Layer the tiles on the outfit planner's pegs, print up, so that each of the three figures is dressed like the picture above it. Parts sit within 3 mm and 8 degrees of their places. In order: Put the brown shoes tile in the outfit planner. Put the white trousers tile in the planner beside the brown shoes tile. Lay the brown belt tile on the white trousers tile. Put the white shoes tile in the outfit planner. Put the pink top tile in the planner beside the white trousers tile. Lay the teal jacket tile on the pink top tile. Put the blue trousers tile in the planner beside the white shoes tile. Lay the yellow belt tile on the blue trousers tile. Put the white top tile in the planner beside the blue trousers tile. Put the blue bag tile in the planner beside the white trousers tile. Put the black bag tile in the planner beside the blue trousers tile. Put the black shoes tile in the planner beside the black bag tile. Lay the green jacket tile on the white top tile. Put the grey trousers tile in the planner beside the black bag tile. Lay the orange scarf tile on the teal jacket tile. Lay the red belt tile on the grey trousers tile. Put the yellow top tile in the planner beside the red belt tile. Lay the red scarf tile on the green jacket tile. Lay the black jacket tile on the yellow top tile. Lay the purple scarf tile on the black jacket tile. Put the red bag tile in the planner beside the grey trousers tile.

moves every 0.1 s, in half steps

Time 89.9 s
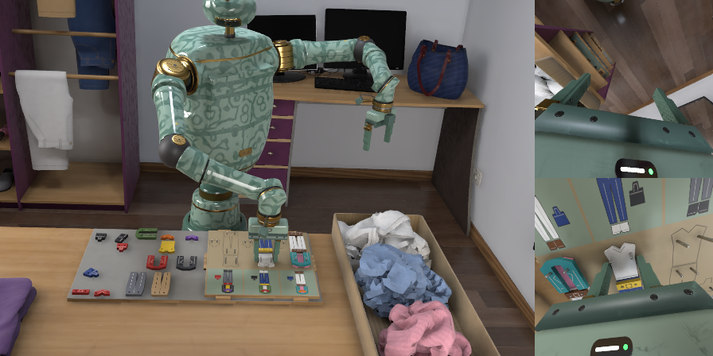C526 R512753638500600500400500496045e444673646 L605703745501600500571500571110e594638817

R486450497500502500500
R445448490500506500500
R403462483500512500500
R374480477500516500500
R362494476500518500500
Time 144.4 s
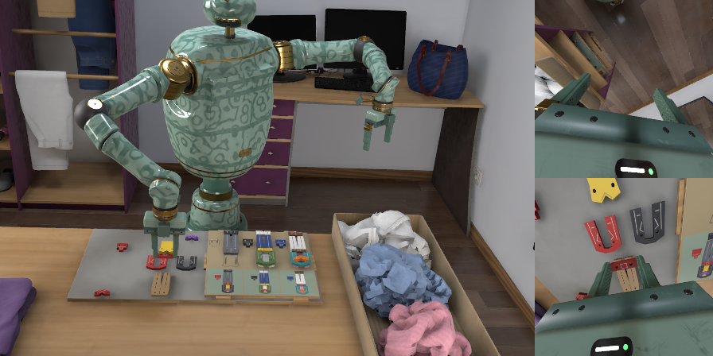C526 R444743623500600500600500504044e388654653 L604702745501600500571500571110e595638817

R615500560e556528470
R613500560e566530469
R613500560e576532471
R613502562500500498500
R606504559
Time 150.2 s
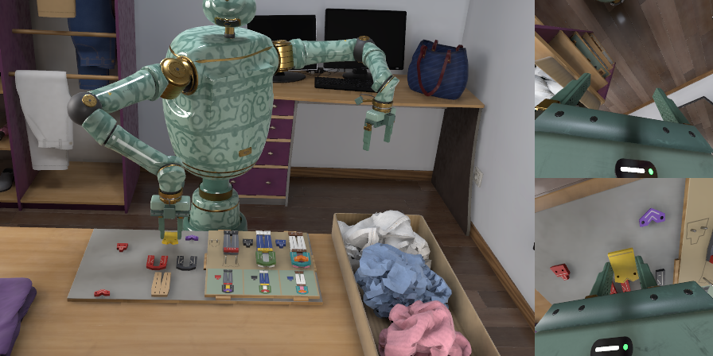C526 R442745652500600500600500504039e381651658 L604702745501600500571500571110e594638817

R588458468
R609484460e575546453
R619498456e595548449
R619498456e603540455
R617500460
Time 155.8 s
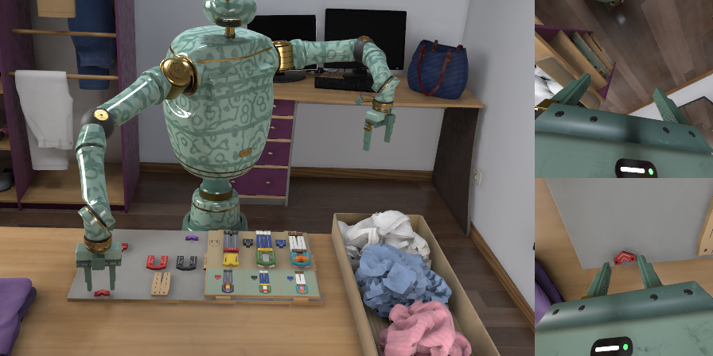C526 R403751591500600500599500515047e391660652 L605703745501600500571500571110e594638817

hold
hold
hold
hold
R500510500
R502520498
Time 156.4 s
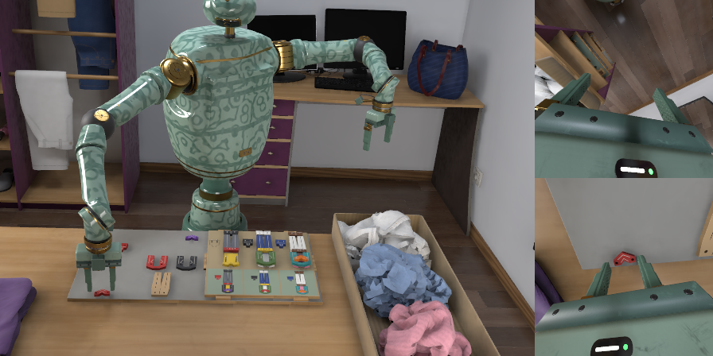C526 R403752591500600500599500516047e392660652 L604702745501600500571500571110e594638817

R502520500
R500514500
R500508502
R500504500500500500487
R500500500
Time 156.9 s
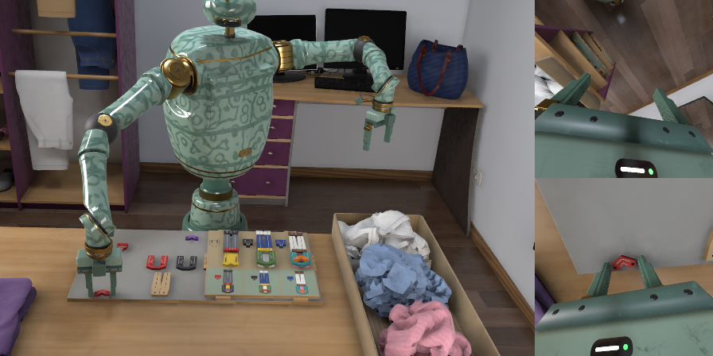C526 R403756591500600500599500516047e394663652 L604702745501600500571500571110e594638817

hold
hold
R500494500
R500472502
R506446504
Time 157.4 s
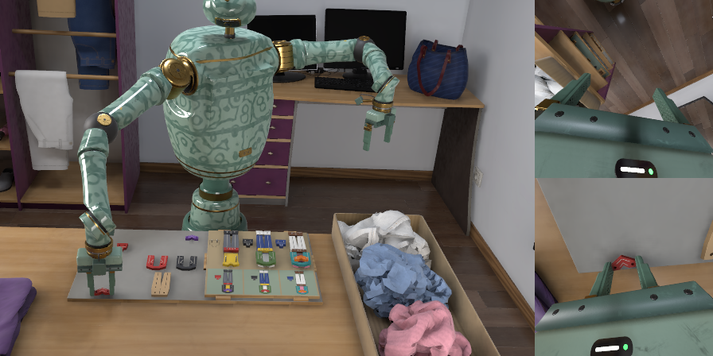C526 R403754591500600500599500516040e392661652 L605703745501600500571500571110e594638817

R537434513500502500500
R570438527
R601460537500504500500
R619484544e511494491
R628500547500504500500
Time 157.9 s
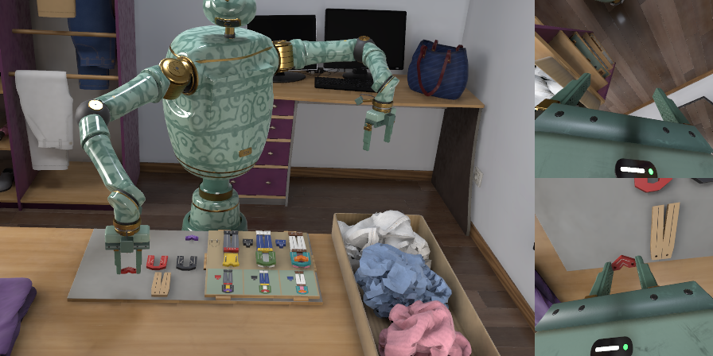C526 R424741599499600500599501514040e388654653 L604702745501600500571500571110e594638817

R626500547500504498500
R626500547502504498500
R626500547500504500500
R628500547500504500500
R626500547500504498500
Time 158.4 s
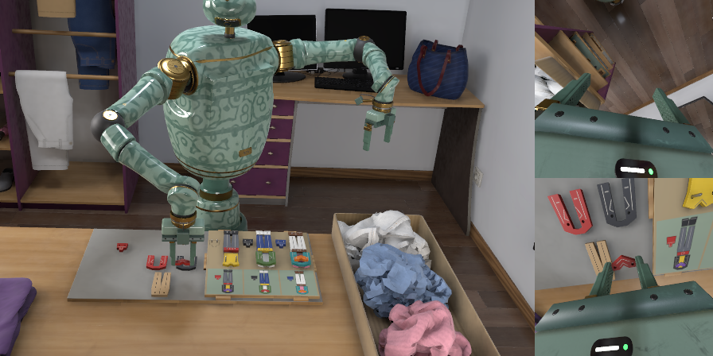C526 R458742612499600500599501510040e401660647 L604703745501600500571500571110e595638817

R626498547500504498500e578520474
R626498549500504500500
R626498547500504500500
R626502547500504498500
R626500547500504498500
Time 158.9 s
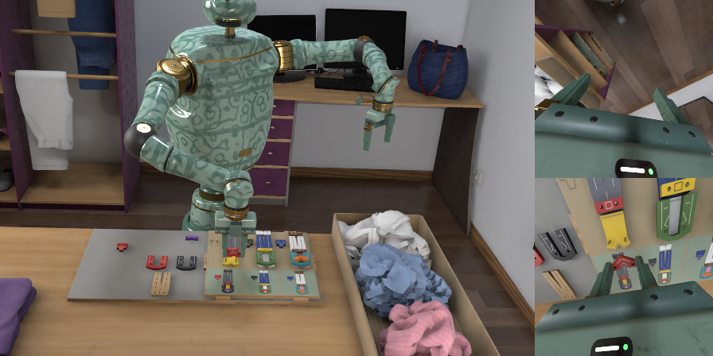C526 R492742625500600500600500506040e425666642 L605703745501600500571500571110e595638817

R618502546500504500500
R587512534
R552520520498502498500
R521518509
hold
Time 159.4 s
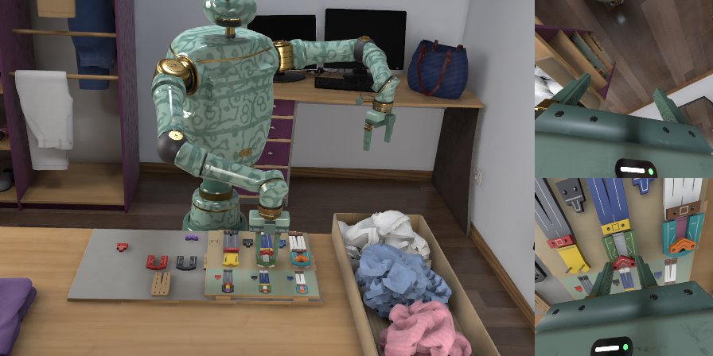C526 R512745633500600500600500504040e443670644 L605703745501600500571500571110e595638817

R498502500
hold
hold
hold
R500500500
R500504502
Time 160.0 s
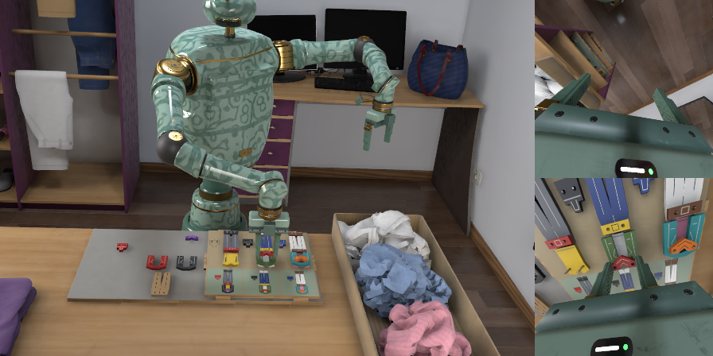C526 R512746633500600500600500504040e443671645 L605703745501600500571500571110e594638817

R500508502
R498510500
R498514500
R498516502
R500510502
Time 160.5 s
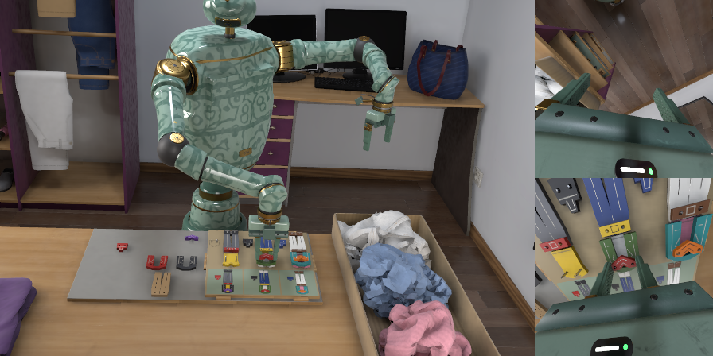C526 R512749633500600500600500504040e444672645 L605703745501600500571500571110e594638817

R500502500500498500500
hold
hold
R500500500500500500510
R500498500500500500505
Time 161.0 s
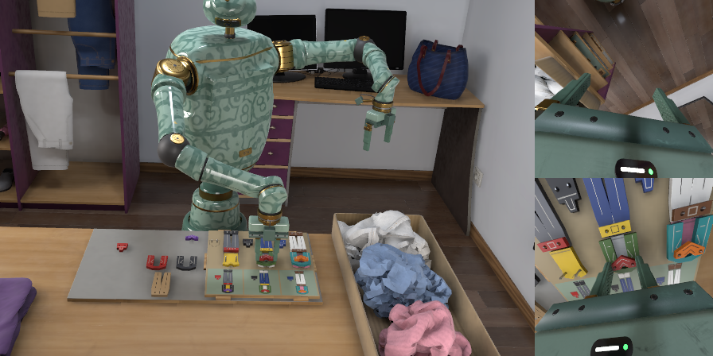C526 R512749633500600500600500505041e444673645 L605703745501600500571500571110e594638817

hold
hold
R500496500
R498480500
R488464501
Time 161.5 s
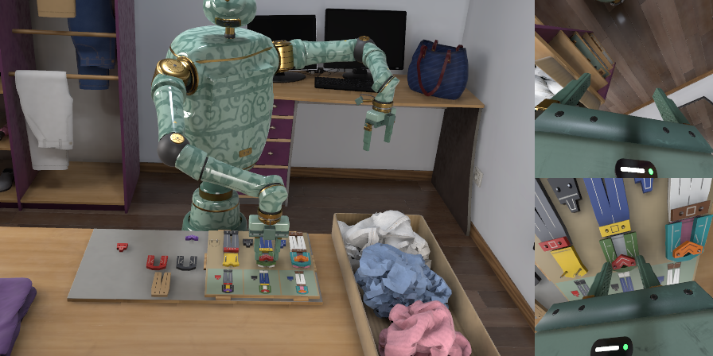C526 R512748633500600500600500505045e444672645 L605703745501600500571500571110e594638817

R448466500
R406480497500500500519
R377492495
R365498495502502500500
R361500496
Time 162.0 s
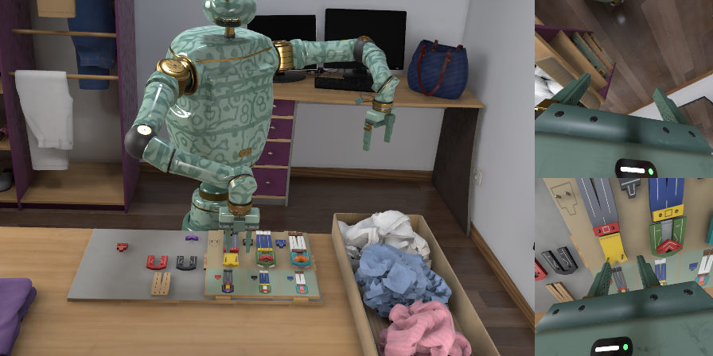C526 R487743632501600500600499504045e419666643 L604702745501600500571500571110e594638817

R363502496
R367510495
R377520497
R418534498
R462542499
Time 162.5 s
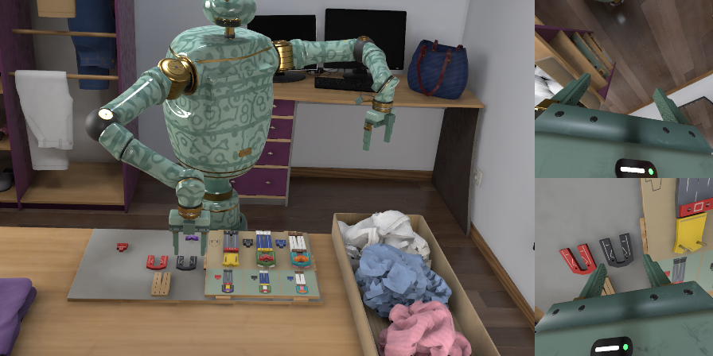C526 R456747630501600500600499504064e395659650 L604702745501600500571500571110e594638817

R488532501
R498514500
hold
hold
hold
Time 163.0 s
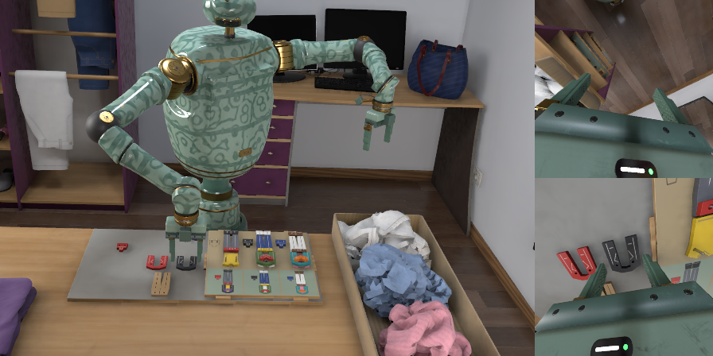C526 R455752630500600500600500504064e395660650 L605703745501600500571500571110e594638817

hold
hold
R500510502
R500520502
R498520500
R498514500
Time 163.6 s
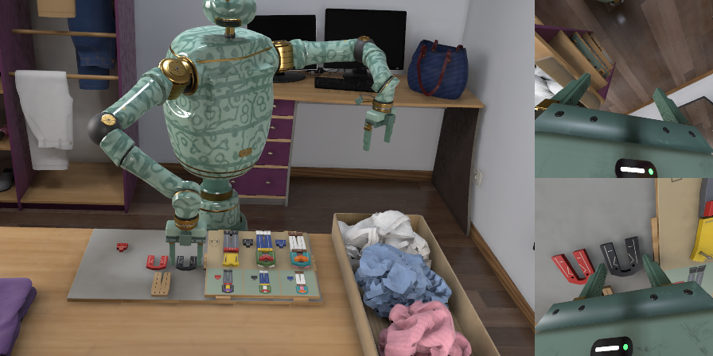C526 R455755630500600500600500504064e396662650 L605703745501600500571500571110e594638817

R500508502
R500504502500500500488
R500500500
hold
hold
R500494500
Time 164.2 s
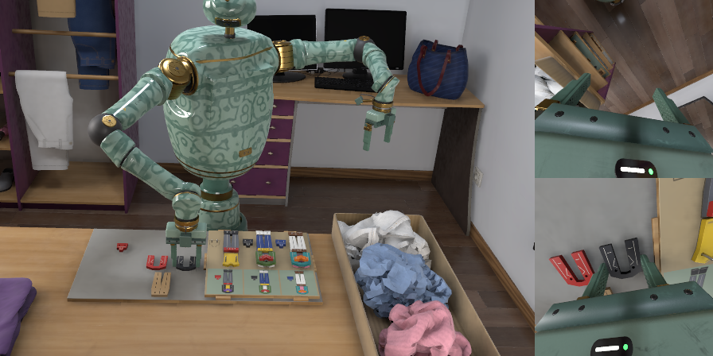C526 R455756630500600500600500504056e396662650 L604703745501600500571500571110e594638817

R502468500
R512440501
R548432505e517482487
R589444508
R621468510
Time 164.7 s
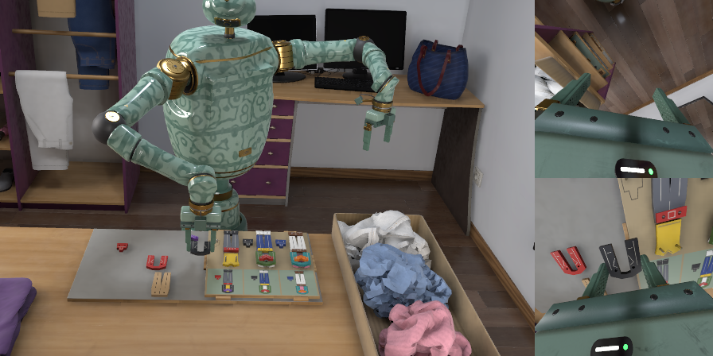C526 R465743631500600500600500504056e400660647 L604702745501600500571500571110e594638817

R631492511
R599510509
R557520506
R522518502
R504510500
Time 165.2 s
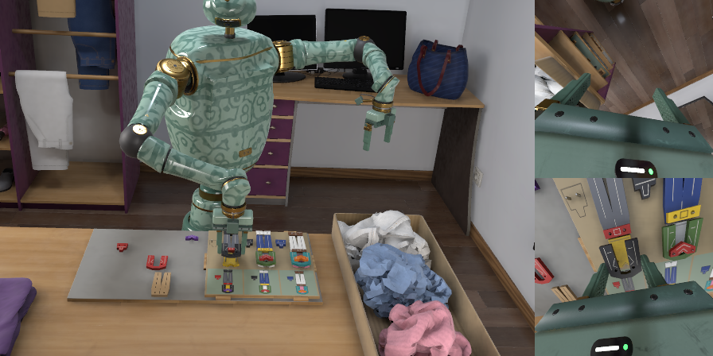C526 R487745633500600500600500504056e419666643 L604702745501600500571500571110e595638817

hold
hold
hold
R500500502
R500504502
R500508502
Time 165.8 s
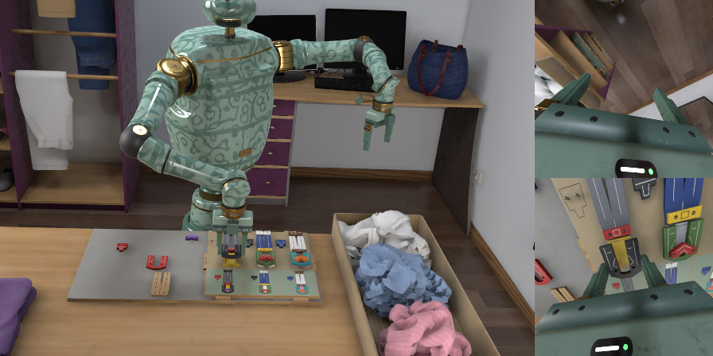C526 R487746633500600500600500504056e419667644 L605703745501600500571500571110e594638817

R498512500
R498518500
R498522502
R500518502
R500512500
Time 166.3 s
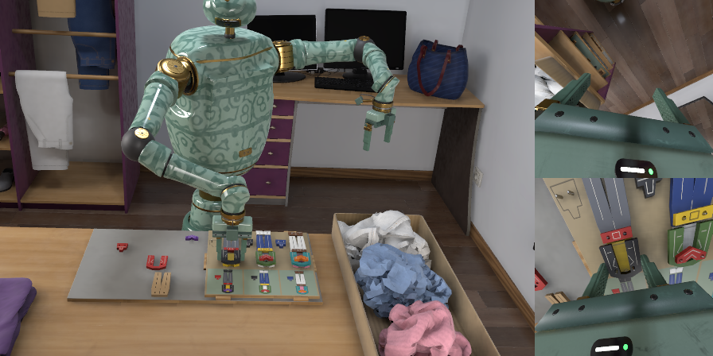C526 R487751633500600500600500504056e420669644 L605703745501600500571500571110e594638817

hold
hold
hold
R500500500500500500510
R500500500500500500505
hold
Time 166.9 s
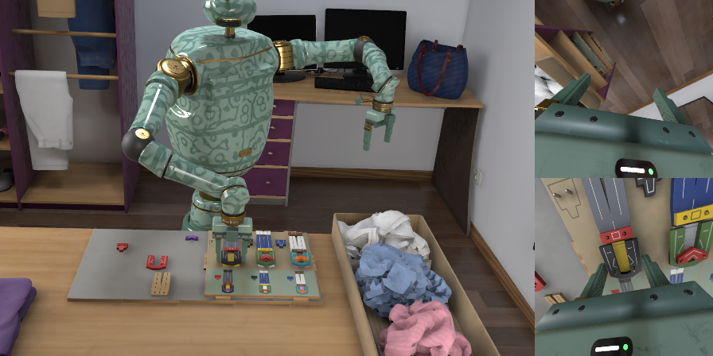C526 R487752633500600500600500504061e420669644 L605703745501600500571500571110e594638817

hold
R498486502
R494464506
R476456526
R444464558
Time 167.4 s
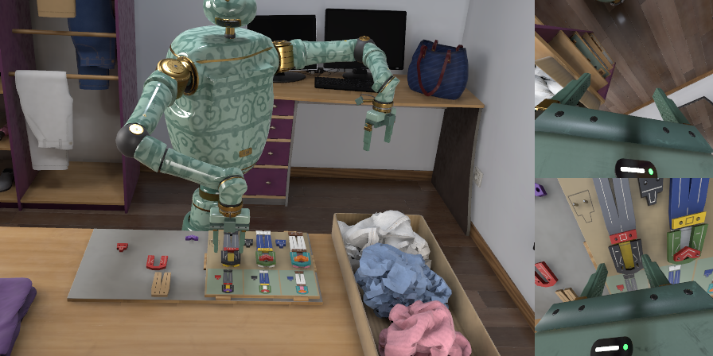C526 R483745637500600500600500504061e416666644 L605703745501600500571500571110e594638817

R418480586500500500486
R407492599
R405502601
R407512601
R425526579
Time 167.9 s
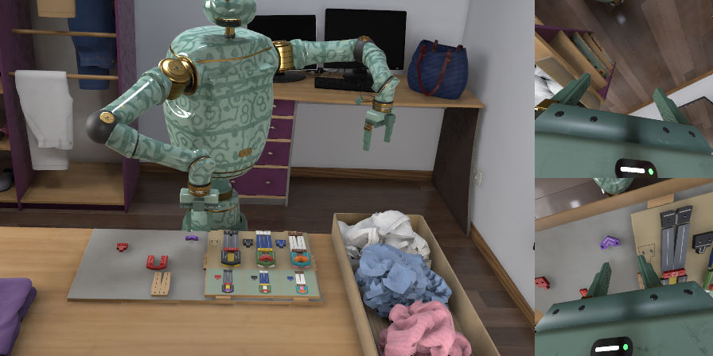C526 R458745663500600500600500504047e395660650 L604703745501600500571500571110e594638817

R455542547
R481540519
R494524506
hold
hold
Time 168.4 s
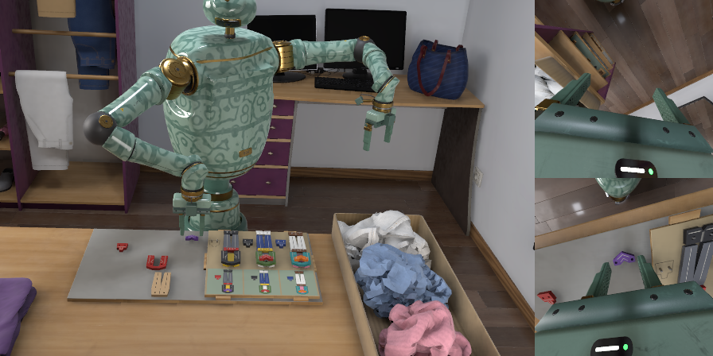C526 R455752667500600500600500504047e393662652 L605702745501600500571500571110e595638817

hold
R500500500
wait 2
R500510502
R500520502
R500520500
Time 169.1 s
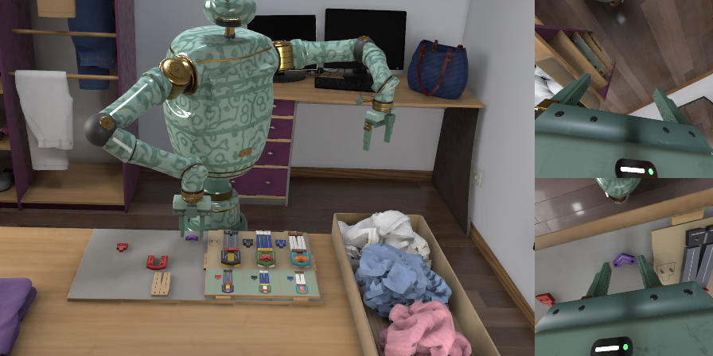C526 R455753667500600500600500504047e393663652 L604702745501600500571500571110e594638817

R500514500
R498508500
R498502500500500500487
hold
hold
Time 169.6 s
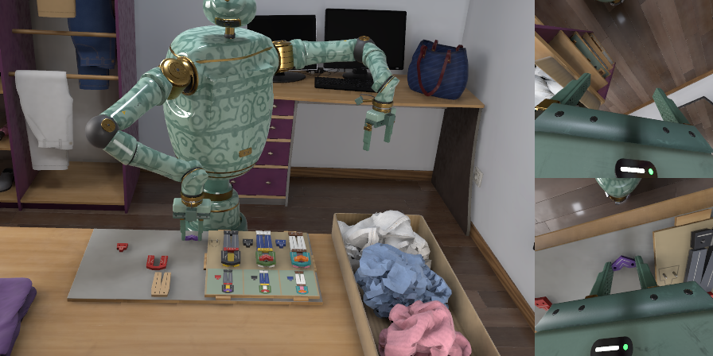C526 R455756666500600500600500504040e394664652 L605703745501600500571500571110e594638817

hold
R500494500
R502468500
R508442493
R532434466
R558442436e531488480
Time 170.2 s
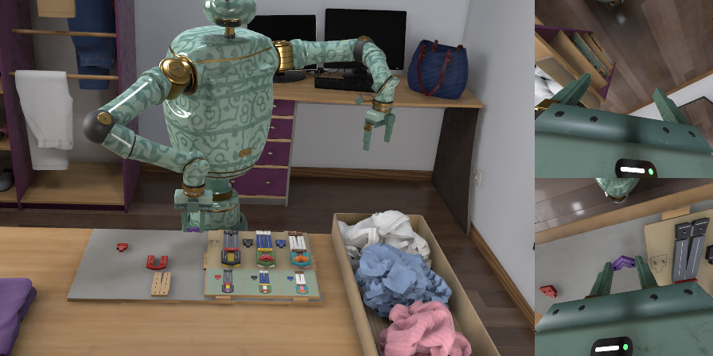C526 R456748665500600500600500504040e393660651 L604702745501600500571500571110e594638817

R580466410e558502470
R593488397e578514466
R595500395
R591504399
R567512427
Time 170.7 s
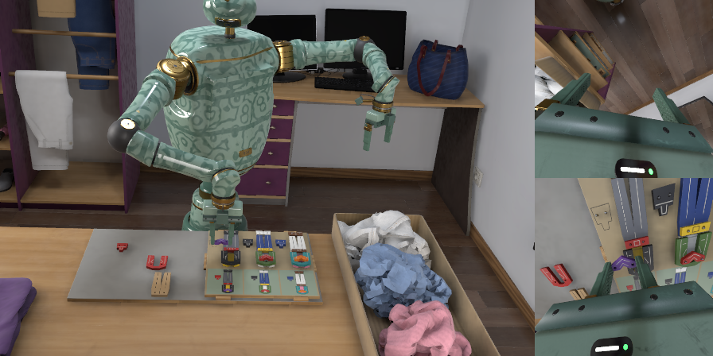C526 R481742637500600501600500504040e413664644 L605703745501600500571500571110e595638817

R537520457
R515518481
R504510496
hold
hold
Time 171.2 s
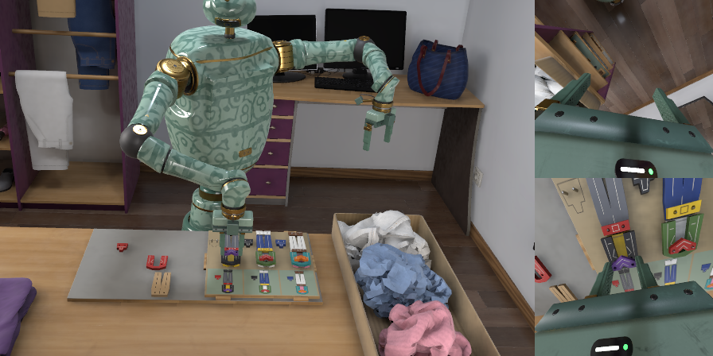C526 R487745632500600500600500504040e419667643 L604702745501600500571500571110e594638817

hold
R498502502
R498506502
R498510502
R498512500
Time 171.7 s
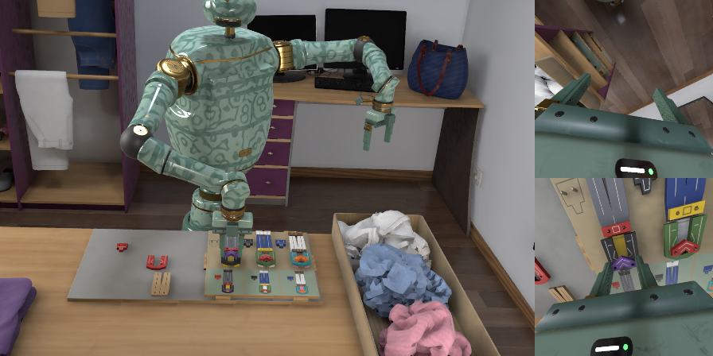C526 R487747632500600500600500504040e419667644 L605703745501600500571500571110e594638817

R500514500
R500514500
R498510500
hold
R500500502
hold
